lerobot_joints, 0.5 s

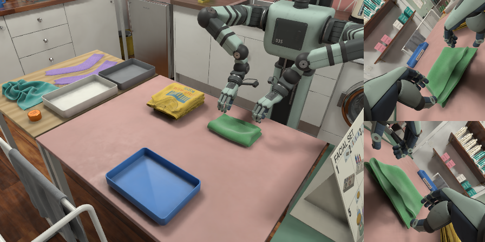R joints 100 23 59 118 52 61 -12, 516 -68 855, 34 4 -94, 93 11 34, 42, tips 13 12 104, 17 67 105, 3 67 105, -11 67 102. L joints 108 34 58 117 39 37 -35, 520 85 881, 17 -6 -98, -94 30 -18, 33, tips 12 -17 104, 18 -62 105, 3 -62 105, -11 -63 102. Torso joints 699. Base. Camera 1429 415 1534, -63 -51 -59, -63 78 0
{"right_j1.pos": 100.2, "right_j2.pos": 22.9, "right_j3.pos": 58.7, "right_j4.pos": 117.6, "right_j5.pos": 52.1, "right_j6.pos": 60.6, "right_j7.pos": -11.6, "right_grip.pos": 52, "right_thumb_x.pos": 12.5, "right_thumb_y.pos": 12.0, "right_thumb_z.pos": 104.4, "right_index_x.pos": 17.2, "right_index_y.pos": 66.7, "right_index_z.pos": 105.3, "right_middle_x.pos": 3.1, "right_middle_y.pos": 66.7, "right_middle_z.pos": 105.0, "right_ring_x.pos": -10.7, "right_ring_y.pos": 67.0, "right_ring_z.pos": 101.8, "left_j1.pos": 108.2, "left_j2.pos": 33.5, "left_j3.pos": 58.0, "left_j4.pos": 117.0, "left_j5.pos": 38.7, "left_j6.pos": 37.0, "left_j7.pos": -35.1, "left_grip.pos": 40, "left_thumb_x.pos": 12.2, "left_thumb_y.pos": -16.9, "left_thumb_z.pos": 104.4, "left_index_x.pos": 17.8, "left_index_y.pos": -62.2, "left_index_z.pos": 105.3, "left_middle_x.pos": 3.2, "left_middle_y.pos": -62.1, "left_middle_z.pos": 105.1, "left_ring_x.pos": -10.6, "left_ring_y.pos": -63.0, "left_ring_z.pos": 101.8, "t1.pos": 699.4, "forward.pos": 0.0, "left.pos": 0.0, "turn_left.pos": 0.0}

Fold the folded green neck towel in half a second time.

{"right_j1.pos": 97.5, "right_j2.pos": 21.0, "right_j3.pos": 56.7, "right_j4.pos": 114.8, "right_j5.pos": 49.4, "right_j6.pos": 62.0, "right_j7.pos": -11.9, "right_grip.pos": 55, "right_thumb_x.pos": 12.6, "right_thumb_y.pos": 11.4, "right_thumb_z.pos": 104.4, "right_index_x.pos": 17.2, "right_index_y.pos": 67.6, "right_index_z.pos": 105.3, "right_middle_x.pos": 3.1, "right_middle_y.pos": 67.0, "right_middle_z.pos": 105.3, "right_ring_x.pos": -10.7, "right_ring_y.pos": 68.0, "right_ring_z.pos": 101.8, "left_j1.pos": 108.2, "left_j2.pos": 33.5, "left_j3.pos": 58.0, "left_j4.pos": 117.0, "left_j5.pos": 38.7, "left_j6.pos": 37.0, "left_j7.pos": -35.1, "left_grip.pos": 41, "left_thumb_x.pos": 12.3, "left_thumb_y.pos": -16.7, "left_thumb_z.pos": 104.5, "left_index_x.pos": 17.8, "left_index_y.pos": -62.2, "left_index_z.pos": 105.2, "left_middle_x.pos": 3.2, "left_middle_y.pos": -62.2, "left_middle_z.pos": 105.0, "left_ring_x.pos": -10.6, "left_ring_y.pos": -63.1, "left_ring_z.pos": 101.8, "t1.pos": 699.4, "forward.pos": 0.0, "left.pos": 0.0, "turn_left.pos": 0.0}
